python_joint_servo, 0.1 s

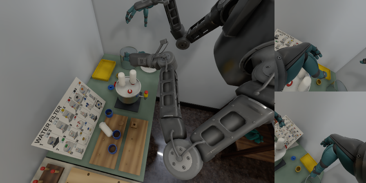R joints 20 17 5 131 33 -99 -3, 509 -244 1253, 24 9 -97, 91 33 25, 96, tips 15 -12 123, 21 106 124, 4 106 125, -13 107 122. L joints 46 42 -72 133 -2 -65 139, 481 -13 1205, 38 -80 -46, -90 -43 0, 57, tips 15 -10 124, 24 -83 126, 6 -83 125, -10 -40 66. Torso joints 531. Base. Camera 374 519 1638, 8 -56 -82, -98 -19 3
right.servo_j([0.356, 0.289, 0.093, 2.281, 0.581, -1.721, -0.055])
right.gripper.move(0.096)
right.move_thumb(0.015, -0.012, 0.123)
right.move_index(0.021, 0.106, 0.124)
right.move_middle(0.004, 0.106, 0.125)
right.move_ring(-0.013, 0.107, 0.122)
left.servo_j([0.811, 0.739, -1.250, 2.313, -0.026, -1.140, 2.421])
left.gripper.move(0.057)
left.move_thumb(0.015, -0.010, 0.124)
left.move_index(0.024, -0.083, 0.126)
left.move_middle(0.006, -0.083, 0.125)
left.move_ring(-0.010, -0.040, 0.066)
torso.move(0.531)
base.move(0.000, 0.000, 0.000)

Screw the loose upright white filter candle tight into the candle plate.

left.servo_j([0.895, 0.734, -1.279, 2.284, 0.149, -1.165, 2.267])
left.gripper.move(0.058)
left.move_ring(-0.010, -0.041, 0.065)
